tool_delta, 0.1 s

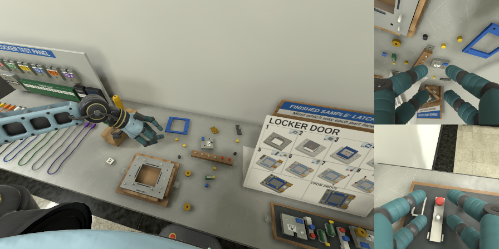R 692 563 -36, -7 71 -70, -100 0 9, 25, tips 18 -21 131, 19 21 131, -19 21 131, -19 -21 131. L -114 452 321, 62 77 14, -23 0 97, 21, tips 19 18 131, 19 -19 131, -19 -18 131, -19 18 131. Base. Camera 613, 0 77 63, 100 0 0

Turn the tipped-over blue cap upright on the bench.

R517511480499498501501t500500500i500500499m500500500r500500500 L500500500500500500501t500500500i500500500m500500500r500500500 B500500500
